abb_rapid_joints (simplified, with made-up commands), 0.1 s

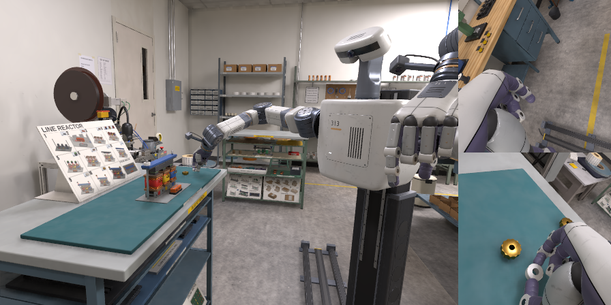R joints 61 100 -78 111 49 -82 126, 379 -632 892, 21 -5 -98, -19 -98 1, 9, tips 17 28 106, 18 61 108, 6 44 68, -10 40 60, -21 40 54. L joints 126 81 -97 118 86 -83 36, 470 370 1124, 0 0 -100, -100 0 0, 45, tips 15 -6 124, 15 -88 126, 7 -44 74, -10 -40 66, -21 -39 60. Torso joints 648. Base. Camera 905 588 1223, -50 -85 -18, -87 50 2
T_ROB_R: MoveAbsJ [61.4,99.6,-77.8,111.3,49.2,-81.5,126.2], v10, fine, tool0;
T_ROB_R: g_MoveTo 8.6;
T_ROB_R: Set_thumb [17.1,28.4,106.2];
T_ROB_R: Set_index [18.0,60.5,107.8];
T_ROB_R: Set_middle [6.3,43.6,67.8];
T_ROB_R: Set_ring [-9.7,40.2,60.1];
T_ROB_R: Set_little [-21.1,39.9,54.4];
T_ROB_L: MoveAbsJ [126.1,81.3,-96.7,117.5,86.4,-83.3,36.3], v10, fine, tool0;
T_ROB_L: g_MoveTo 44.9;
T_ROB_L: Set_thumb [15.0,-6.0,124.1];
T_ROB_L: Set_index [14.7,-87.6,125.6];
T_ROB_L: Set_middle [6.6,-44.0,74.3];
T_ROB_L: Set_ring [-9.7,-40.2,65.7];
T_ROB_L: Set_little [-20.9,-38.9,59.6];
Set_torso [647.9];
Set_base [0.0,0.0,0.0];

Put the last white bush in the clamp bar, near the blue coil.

T_ROB_R: MoveAbsJ [64.7,99.5,-71.1,112.1,52.6,-87.9,119.1], v300, fine, tool0;
T_ROB_R: g_MoveTo 0.0;
T_ROB_R: Set_thumb [17.1,30.5,105.0];
T_ROB_R: Set_index [18.5,56.2,106.2];
T_ROB_R: Set_middle [6.3,43.6,65.7];
T_ROB_R: Set_ring [-9.7,41.2,58.5];
T_ROB_R: Set_little [-21.1,40.5,52.6];
T_ROB_L: Set_thumb [15.1,-5.8,124.2];
T_ROB_L: Set_index [14.8,-88.3,125.5];
T_ROB_L: Set_middle [6.7,-44.0,74.0];
T_ROB_L: Set_ring [-9.7,-40.2,65.8];
T_ROB_L: Set_little [-20.7,-38.9,59.4];
Set_base [0.1,0.2,0.0];
